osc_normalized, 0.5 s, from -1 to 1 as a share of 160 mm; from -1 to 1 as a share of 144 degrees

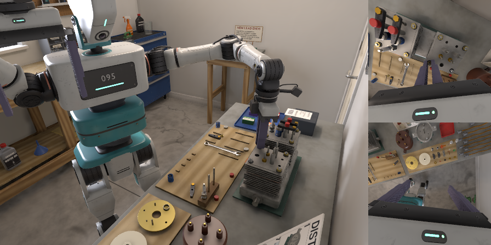R 420 -200 461, 0 0 -100, 0 -100 0, 128. L 520 368 166, 0 0 -100, 80 -59 1, 12. Base. Camera 953 -205 652, -73 46 -50, 55 83 -5

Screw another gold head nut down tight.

[0.000, 0.000, 0.000, 0.000, 0.000, 0.000, -1.00, 0.000, 0.000, 0.000, 0.002, -0.001, -0.378, 1.00, 0.000, 0.000, 0.000]
